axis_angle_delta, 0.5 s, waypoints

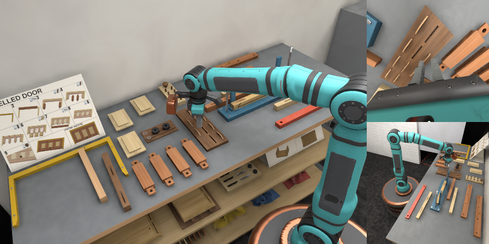R 559 283 88, 0 0 -100, -87 49 0, 18. Base. Camera -309 616 915, 72 -22 -66, -35 -93 -8

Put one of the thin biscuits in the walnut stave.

position: 7.3 1.3 -2.0; rotation: 0.00 -0.01 -1.00 42.6
